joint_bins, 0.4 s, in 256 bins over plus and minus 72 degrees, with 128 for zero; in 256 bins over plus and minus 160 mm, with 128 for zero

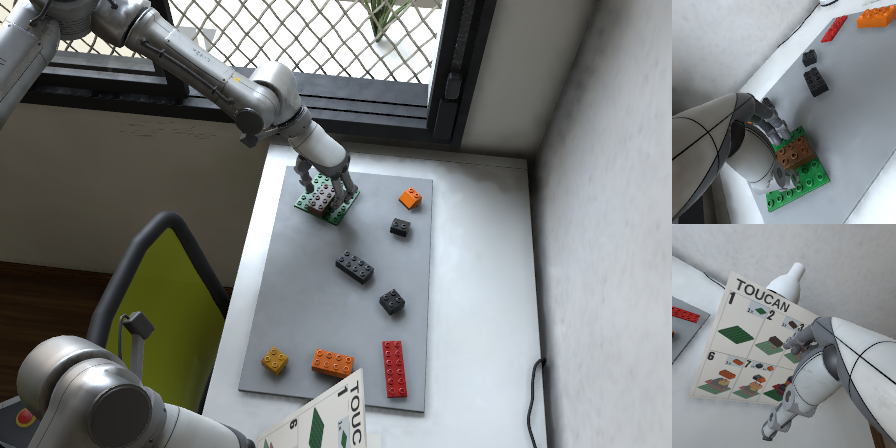R joints 99 27 -62 88 -116 95 -103, 601 99 1030, 0 0 -100, 100 0 0, 104, tips 9 -10 133, 25 112 135, 7 113 135, -11 113 131. L joints 34 106 -61 99 115 -24 -16, 516 661 822, 2 -1 -100, -99 16 -2, 45, tips 14 -20 134, 26 -80 135, 7 -81 135, -11 -44 67. Torso joints 606. Base. Camera 773 -36 1764, -18 55 -81, 94 33 1

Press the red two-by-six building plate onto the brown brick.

128 128 128 128 128 128 128 255 128 128 128 128 128 128 128 128 128 128 128 128 130 132 131 129 131 123 128 108 128 127 128 128 128 128 128 128 128 128 128 129 128 128 128 128
